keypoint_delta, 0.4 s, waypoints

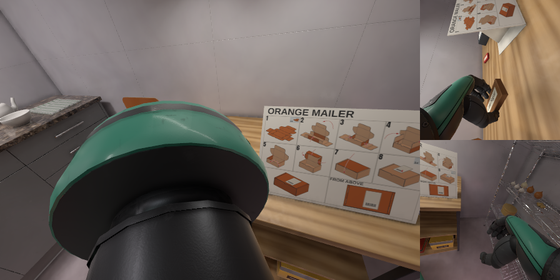R 430 356 -229, -14 93 33, 80 -9 59, 45, tips 15 17 124, 21 77 126, 4 77 125, -12 77 122, -27 80 109. L -109 394 500, -4 82 57, -99 5 -16, 38, tips 15 -21 124, 21 -76 125, 3 -73 126, -12 -68 122, -27 -71 110. Base. Head 76 36. Camera 1297, -8 61 79, 99 13 0

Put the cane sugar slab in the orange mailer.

R500500500497500497504500503t500500500m500500500l500500500 L408499519460502461416503496t501482496i499511498m500508498r500500500l500500500 B500500500
